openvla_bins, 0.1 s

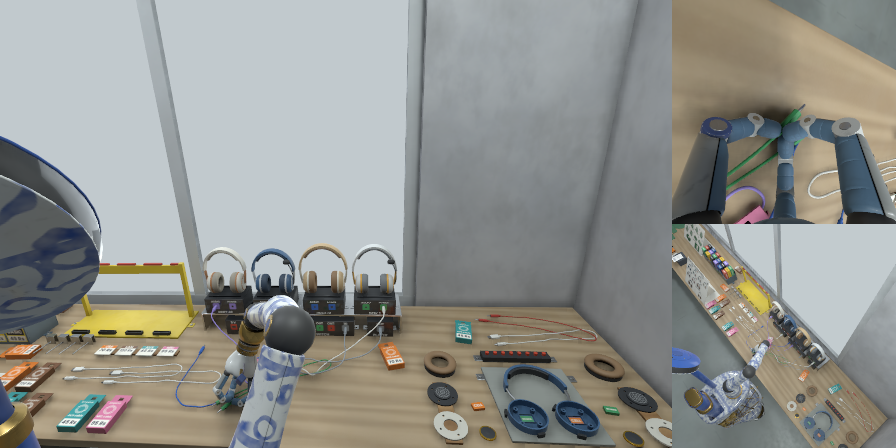R -292 491 970, -31 95 2, -91 -30 29, 3, tips 0 -12 131, 7 3 128, -6 6 131. Base. Camera 784, -4 -94 -33

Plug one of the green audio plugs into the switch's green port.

128 123 126 128 128 128 0 128 127 129 128 128 128 128 128 128 128 128 128
